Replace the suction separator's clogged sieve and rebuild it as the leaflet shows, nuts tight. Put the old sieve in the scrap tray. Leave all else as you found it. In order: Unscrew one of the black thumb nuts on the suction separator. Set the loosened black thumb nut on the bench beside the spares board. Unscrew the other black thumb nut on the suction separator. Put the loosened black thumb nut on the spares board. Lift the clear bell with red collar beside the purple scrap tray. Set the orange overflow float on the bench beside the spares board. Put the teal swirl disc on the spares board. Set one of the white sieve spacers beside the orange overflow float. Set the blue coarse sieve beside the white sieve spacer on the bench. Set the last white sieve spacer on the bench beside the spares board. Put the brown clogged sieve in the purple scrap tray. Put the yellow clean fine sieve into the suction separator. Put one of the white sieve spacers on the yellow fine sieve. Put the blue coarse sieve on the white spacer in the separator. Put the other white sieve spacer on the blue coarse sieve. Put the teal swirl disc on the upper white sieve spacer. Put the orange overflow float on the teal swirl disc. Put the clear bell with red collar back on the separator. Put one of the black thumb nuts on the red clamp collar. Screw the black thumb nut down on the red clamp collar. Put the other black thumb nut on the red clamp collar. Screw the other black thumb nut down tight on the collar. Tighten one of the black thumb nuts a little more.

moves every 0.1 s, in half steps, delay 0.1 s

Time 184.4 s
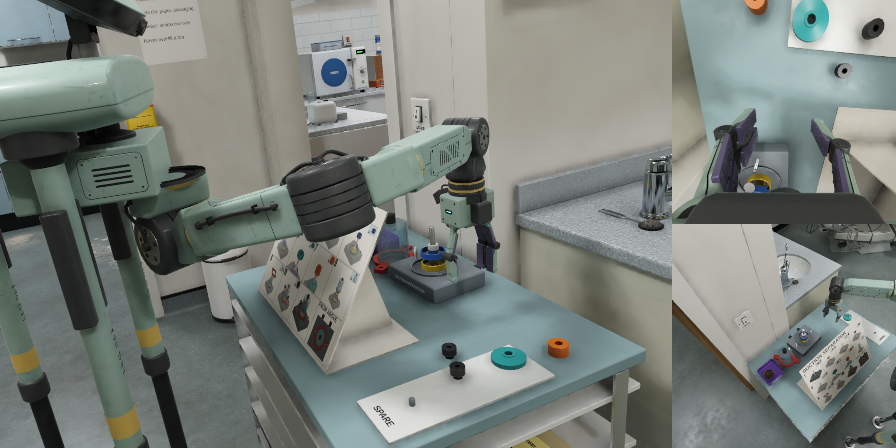C518 R552608481500600500411500453070e491547412

R520538400
R519534406
R516532409
R514524429
R510516453
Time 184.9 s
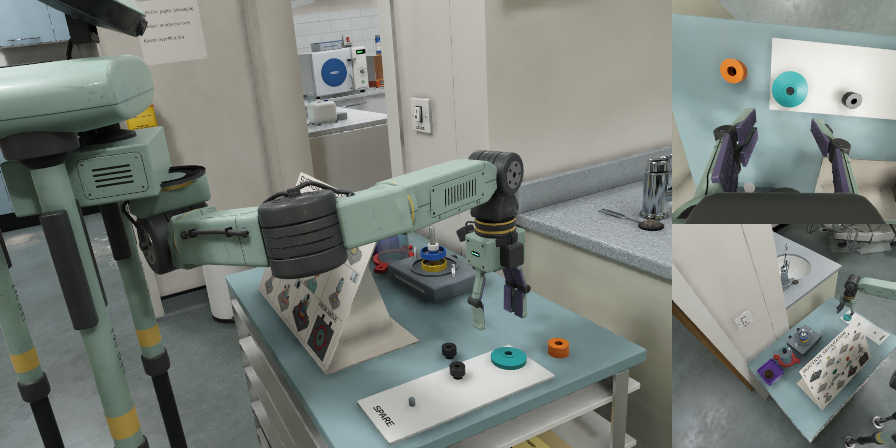C518 R557617457500600500411500454070e484552403

R504508478
R502502492
hold
hold
hold
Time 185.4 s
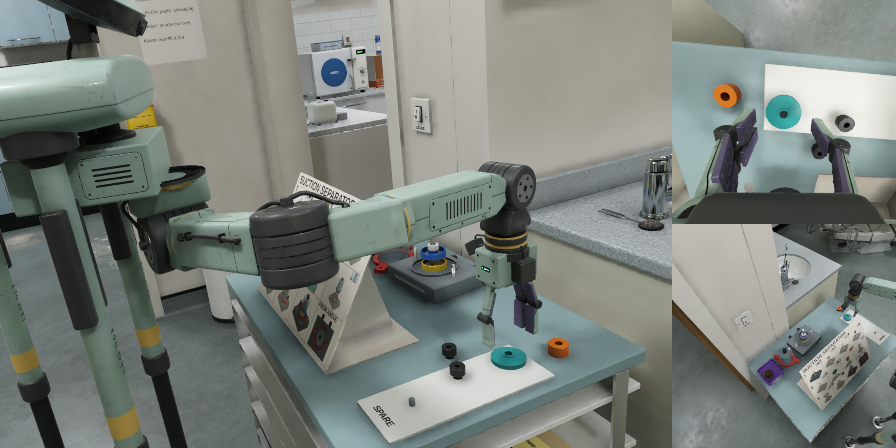C518 R558619451500600500411500454070e482554401

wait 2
R500522500
R500542500
R500550500
R500542502
R500524500
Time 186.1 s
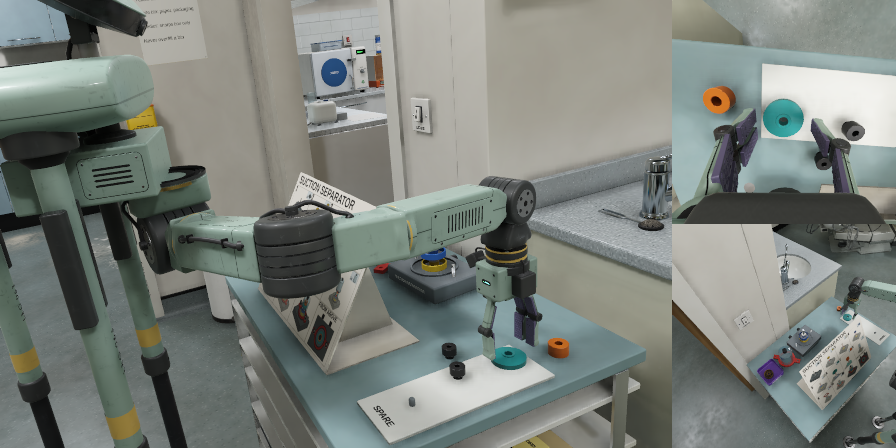C518 R558626451500600500411500454069e483557401

R500508500
hold
R500500500500500500478
hold
hold
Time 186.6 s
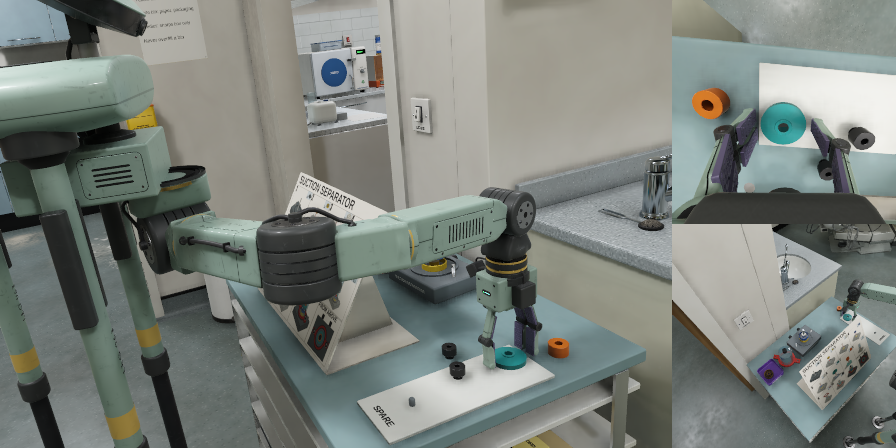C518 R558629451500600500411500454066e483559401

hold
hold
hold
hold
hold
